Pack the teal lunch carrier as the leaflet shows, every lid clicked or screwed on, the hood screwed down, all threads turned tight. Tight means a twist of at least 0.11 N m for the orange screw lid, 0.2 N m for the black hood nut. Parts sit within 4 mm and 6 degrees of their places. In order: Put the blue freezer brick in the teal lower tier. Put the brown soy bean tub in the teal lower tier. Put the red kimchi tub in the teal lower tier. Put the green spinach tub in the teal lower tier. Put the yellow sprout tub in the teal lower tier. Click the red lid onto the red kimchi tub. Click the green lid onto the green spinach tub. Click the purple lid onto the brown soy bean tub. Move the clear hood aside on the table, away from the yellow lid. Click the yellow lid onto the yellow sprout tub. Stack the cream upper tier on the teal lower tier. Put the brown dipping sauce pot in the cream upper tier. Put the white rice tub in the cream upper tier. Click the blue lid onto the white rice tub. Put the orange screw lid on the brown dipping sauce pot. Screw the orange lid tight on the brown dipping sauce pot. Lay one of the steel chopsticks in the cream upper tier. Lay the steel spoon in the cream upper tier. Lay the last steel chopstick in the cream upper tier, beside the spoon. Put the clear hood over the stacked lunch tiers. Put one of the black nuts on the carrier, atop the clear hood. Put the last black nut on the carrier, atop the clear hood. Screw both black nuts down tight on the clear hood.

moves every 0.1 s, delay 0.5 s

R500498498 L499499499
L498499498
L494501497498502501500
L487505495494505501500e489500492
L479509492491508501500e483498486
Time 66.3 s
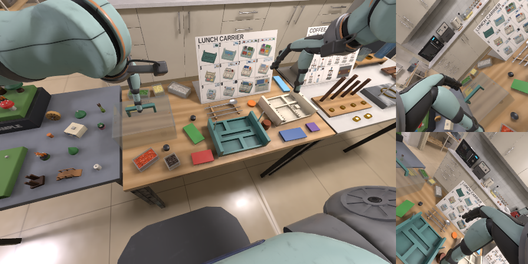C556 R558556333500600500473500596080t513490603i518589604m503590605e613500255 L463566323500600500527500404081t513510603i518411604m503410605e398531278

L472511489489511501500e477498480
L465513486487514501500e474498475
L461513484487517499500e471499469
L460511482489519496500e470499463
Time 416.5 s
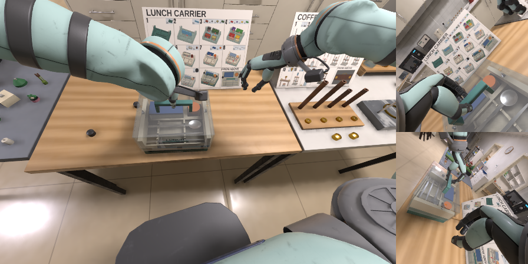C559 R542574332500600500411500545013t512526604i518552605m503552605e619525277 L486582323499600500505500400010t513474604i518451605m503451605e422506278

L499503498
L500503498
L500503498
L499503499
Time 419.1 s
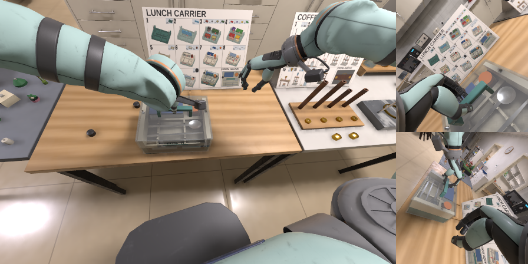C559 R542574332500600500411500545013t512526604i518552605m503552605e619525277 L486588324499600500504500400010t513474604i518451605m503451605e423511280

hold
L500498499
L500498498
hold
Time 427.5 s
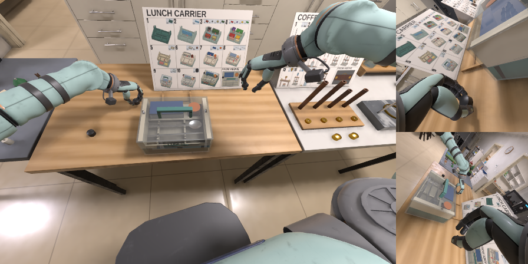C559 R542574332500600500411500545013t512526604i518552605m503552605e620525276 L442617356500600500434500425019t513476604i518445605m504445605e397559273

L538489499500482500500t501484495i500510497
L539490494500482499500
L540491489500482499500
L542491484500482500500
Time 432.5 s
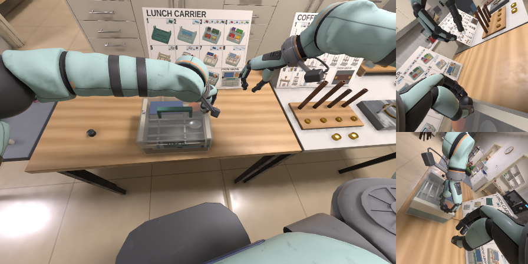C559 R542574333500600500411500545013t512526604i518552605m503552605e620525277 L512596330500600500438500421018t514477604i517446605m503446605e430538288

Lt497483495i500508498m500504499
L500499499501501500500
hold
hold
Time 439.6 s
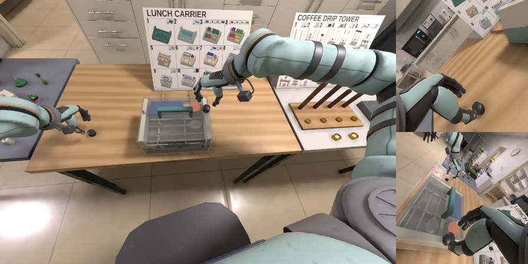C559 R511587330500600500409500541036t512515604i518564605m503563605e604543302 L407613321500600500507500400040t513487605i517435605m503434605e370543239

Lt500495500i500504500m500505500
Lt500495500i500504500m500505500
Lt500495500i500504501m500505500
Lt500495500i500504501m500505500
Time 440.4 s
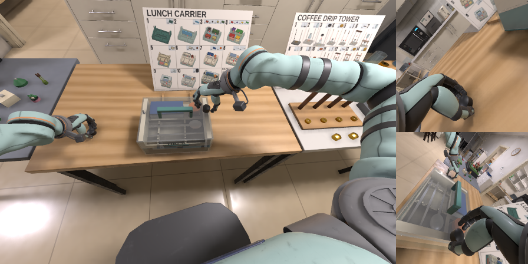C559 R511595330500600500409500541036t512515604i518564605m503563605e604547302 L407624321500600500507500400023t513478605i517442605m503443605e371549241

L501490499
L501481499t501485495
L505471499500499500500m500507497
L512464501500497500500
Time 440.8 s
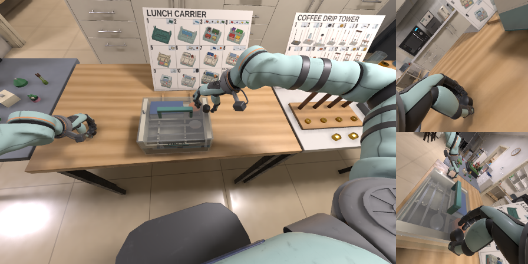C559 R511595330500600500409500541036t512515604i518564605m503563605e604547302 L407624321500600500507500400021t513477605i518444606m503444606e371549241

L526467503499493500500
R501499499 L539472504499489500500e512492528
L545476505500487501500e518493537
L546477506500487501500e522493540
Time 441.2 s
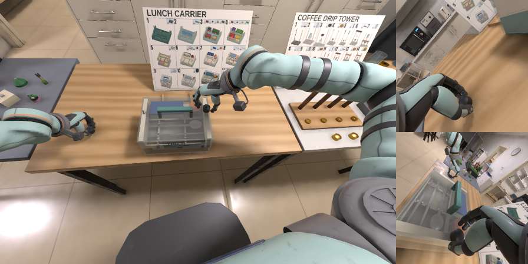C559 R511595330500600500409500541036t512515604i518564605m503563605e604547302 L408620321500600500507500400019t513475604i518444605m504444606e370547240

L546477506500487500500
L546477505500487500500
L546477505500487500500
L545477505500488500500
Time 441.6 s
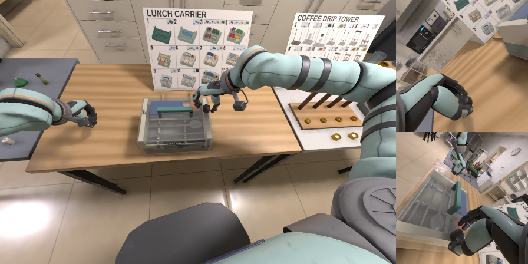C559 R511595330500600500409500541036t512515604i518564605m503563605e604547302 L418606322500600499517499401019t513476604i518445605m503444605e373542246

L541479504500489501500
L534483503500490500500
L524492502500493500500
L514500501501496500500
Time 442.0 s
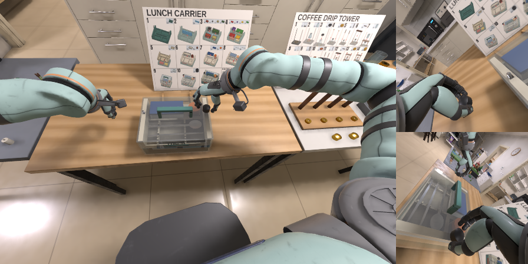C559 R511595330500600500409500541036t512515604i518564605m503563605e604547301 L438597325500600500537500407019t513476604i518445605m503444605e385538263

L506501500
Lt502485496
hold
hold
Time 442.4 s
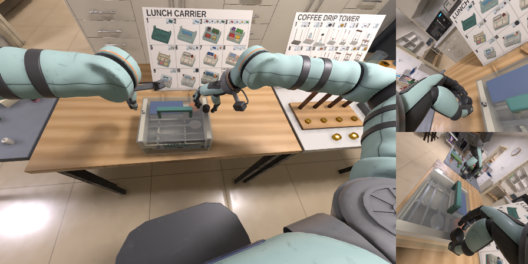C559 R511595330500600500409500541036t512515604i518564605m503563605e604547301 L456588327499600499552500415019t513476604i518445605m503444605e401530276

hold
hold
hold
L498499498
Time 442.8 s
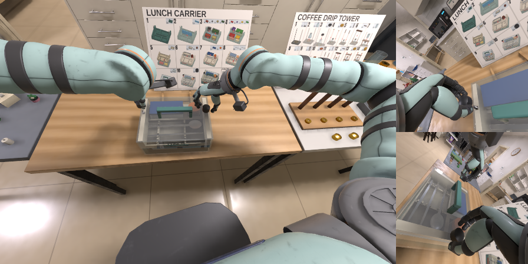C559 R511595330500600500409500541036t512515604i518564605m503563605e604547301 L460589327499600500555501417019t513476604i518445605m503444605e406529279

hold
hold
hold
L500500499
L500502498
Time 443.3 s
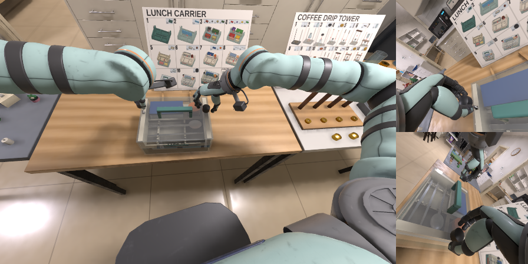C559 R511595330500600500409500541036t512515604i518564605m503563605e604547301 L460589327499600500555500417019t513476604i518445605m503444605e406529279

L499503498
L499504498
L500504498
L500504498
L500504499
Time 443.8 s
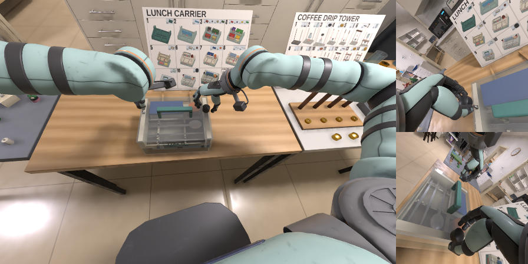C559 R511595330500600500409500541036t512515604i518564605m503563605e604547301 L460589327499600500555500417019t513476604i518445605m503444605e405529279

L499504499
L499504498
L499504498
L500504499
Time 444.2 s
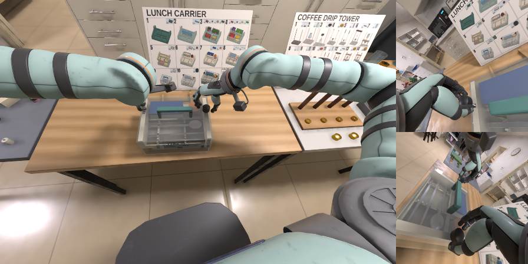C559 R511595330500600500409500541036t512515604i518564605m503563605e604547301 L460592327499600500555500417019t513476604i518445605m503444605e406530279

L500504499
hold
L499500498
hold
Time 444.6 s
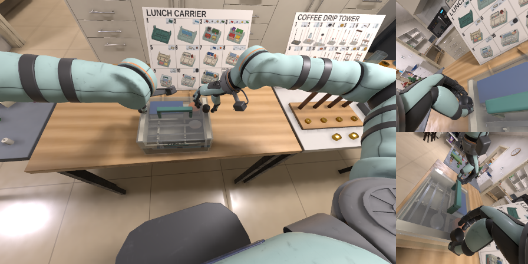C559 R511595330500600500409500541036t512515604i518564605m503563605e604547301 L460594327499600500555500417019t513476604i518445605m503444605e405532279

hold
L499500498499521499500
L500499498499543499500
L499499497500551499500
L498500497500552499500
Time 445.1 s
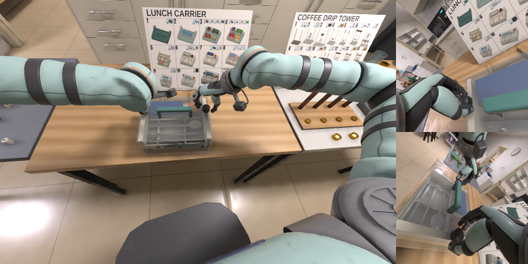C559 R511595330500600500409500541036t512515604i518564605m503563605e604547301 L460596327499600500555501417019t513476604i518445605m503444605e406533280

L499499497500552499500i499510496m501506498
L499499498501553499500
L498499498501552499500
L498499498500551499500
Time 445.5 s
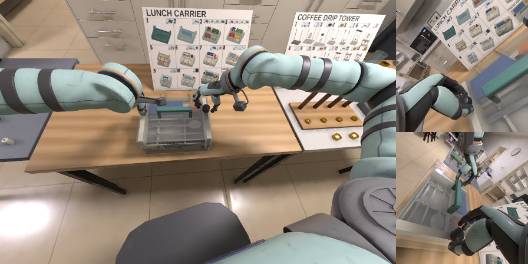C559 R511595330500600500409500541036t512515604i518564605m503563605e604547301 L460596327500600499517499401018t514475604i518445605m503444605e398538275

L498499499500552499500
L498499499500552498500
L498499499500552499500
L499499499500552499500
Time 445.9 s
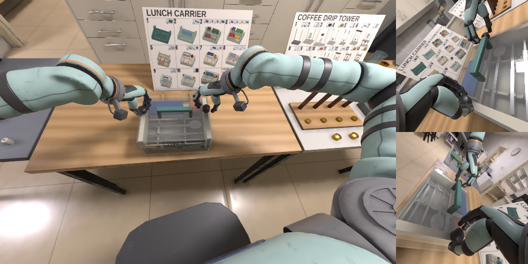C559 R511595330500600500409500541036t512515604i518564605m503563605e604547301 L460596326499600499442499419018t515475604i518444605m503444605e386545266

L499499500500552499500
L499498500500548499500t499486495i499511497
L500498499500529500500
hold
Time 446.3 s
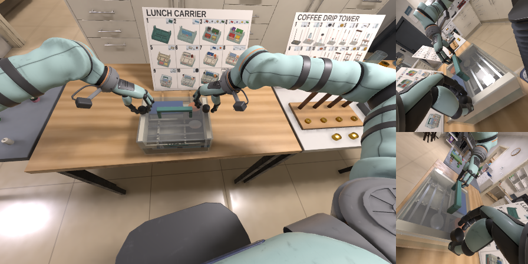C559 R511595330500600500409500541036t512515604i518564605m503563605e604547301 L459596326499600499401499484018t515474604i518444604m504444605e389550268

hold
Lt498488497i499508498m500505499
Rt501502500i500498500m500498500 Lt498493498i499505499m500504499
Rt501505500m500499500 Lt500497500i500502500m500501500
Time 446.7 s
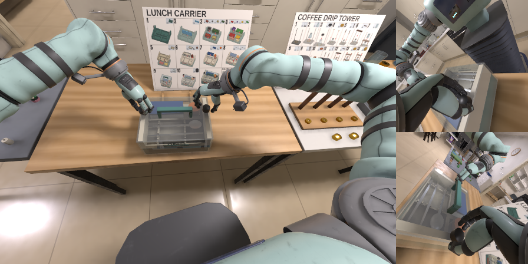C559 R511595330500600500409500541036t512515604i518564605m503563605e604547301 L459596326501600499416501553018t515475604i518444605m504444605e403553278

Rt500502500m500499500 Lt501500500i501500500m500499500
Rt500505499i500497500m500499500 Lt500501500i500499500
Rt500499500i500499500 Lt500501499i500498499m500498499
Lt500502500m500497500
Ri500501500 Lt500504500i500496500m500496500
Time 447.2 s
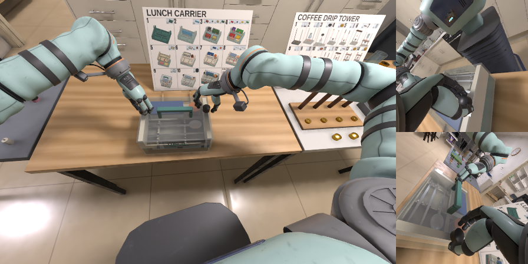C559 R511595330500600500409500541035t512515604i518563605m503563605e604547301 L459596326500600499417501556019t514476604i518444605m503444605e405552279

hold
Lt499504500i500498501
hold
R499499499500498500500 L499499498500497500500t499502500
R499499498500488500500 L501497498500478500500t499501500
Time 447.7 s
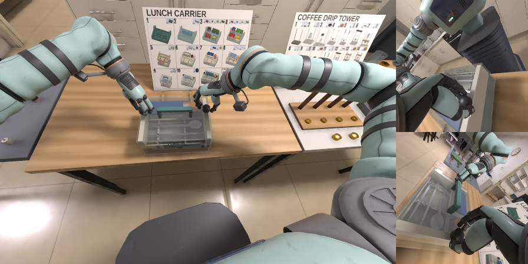C559 R511595330500600500409500541031t513518604i518561605m503561605e604547301 L459596326500600499417501556024t514478604i518442604m503441605e405552279

R499498498500477499500 L502496498500457501500e469499480
R499498498501472499500 L501497498501449500500e465495475
R500498498500471500500 L500498499501447500500
R501499499500471500500 L500498499500447499500
R501499499500471500500 L500498500501447499500i500499500
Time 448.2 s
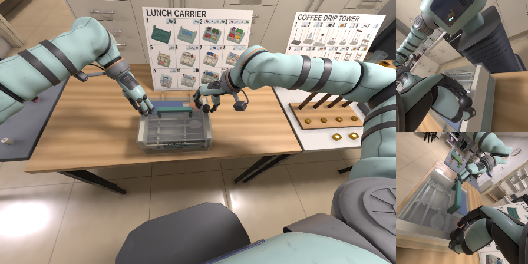C559 R511595330500600500408500540031t513517604i518561605m503561605e604547301 L459596326500600499416501554031t514483605i518439605m503439605e405553279

R500499499500471500500 L500498500501447500500
R500499499500471500500 L501498499501448499500
R500499499500471500500 L501498499501448499500
R500498499500471499500 L501498500501447500500
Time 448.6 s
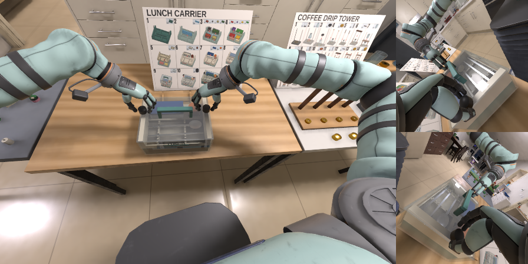C559 R511595330500600500400500502031t513517604i518561605m503561605e602549303 L460595326498600499401498485032t513483605i518439605m503439605e391550270

R500498499501471499500 L500498500501447500500
R500499499501471499500 L500497500501447501500
R500499499500471499500 L500497499500447501500
R501498499500473500500t500503500i500498500m500498500 L500497500501450501500t500497500i500503500m500503500
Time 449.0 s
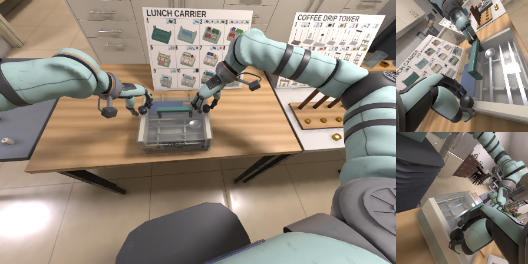C559 R512595330500600500409500458031t513517604i518561605m503561605e596553307 L460595327499600499441498419032t513483605i518438605m503439605e387541266

R500498499500484500500t500505500i500496500m500496500 L499498500501469502500t500495500i500506500m500505500
Rt500505500i500496500m500496500 Lt500495500m500505500
Rt500504500i500496500m500496500 L499498498500498501500t500495500i500506500m500505500
Rt500499500i500496500m500496500 L499498498t500501500i500506500m500505500
